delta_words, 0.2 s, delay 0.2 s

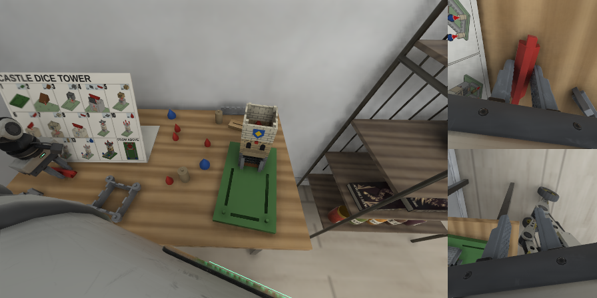R 399 287 57, 0 100 0, 27 0 -96, 33. L -558 513 293, 1 100 1, -21 1 -98, 23. Base. Head 20 53. Camera 527, 0 79 61, 100 0 0

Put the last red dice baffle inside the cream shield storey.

R right 0 L right 25 up 34 away 2 close 10 B500500500 E499500
